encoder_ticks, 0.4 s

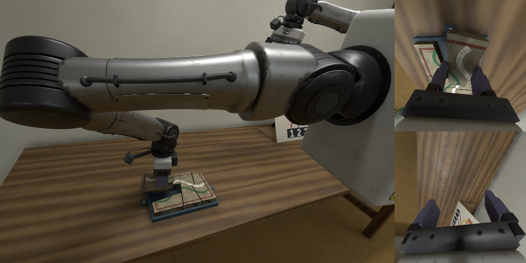R joints 107 18 -84 102 -72 89 -42, 444 23 467, 2 15 -99, 79 60 11, 94. L joints 12 89 -54 125 -118 57 132, 278 445 83, 1 0 -100, 100 -3 1, 50. Torso joints 464. Base. Camera -229 476 536, 85 -23 -47, -20 -97 10
3270,2254,1093,3205,1233,3058,1571,94,2190,3058,1429,3465,700,2700,3549,50,464,0,0,2048

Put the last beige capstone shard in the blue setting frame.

3270,2254,1093,3205,1232,3057,1571,94,2173,3046,1420,3507,648,2713,3767,41,464,0,0,2048
